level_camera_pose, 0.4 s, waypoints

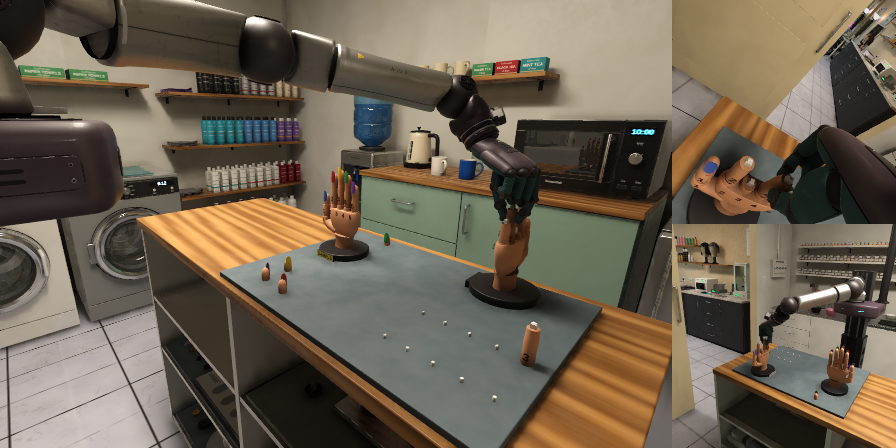R 309 163 601, 5 100 -3, 59 -5 -81, 3, tips 17 34 124, 16 60 125, 7 45 63, -10 43 56, -22 42 51. Base. Camera 333, 0 29 96, 100 0 0
R577541400505600497559495419003t500500500i500500500m500500500r500500500l500500500 B500500500

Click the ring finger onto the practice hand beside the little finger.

R577544400504600497559495419000t503533484i507468483
